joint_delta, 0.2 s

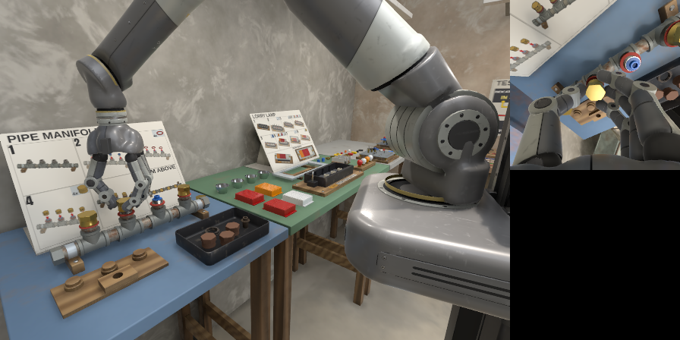R joints -25 39 -18 85 -5 68 127, 665 142 966, 0 1 -100, -79 -61 0, 29, tips 0 -27 176, 30 11 176, 0 26 179, -30 13 176. Torso joints 758. Base. Camera 119 510 1199, 45 -85 -27, -88 -47 -1

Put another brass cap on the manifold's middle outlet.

R499500503500492500487504t500497500i500503500m500503500r500503500 B500500500
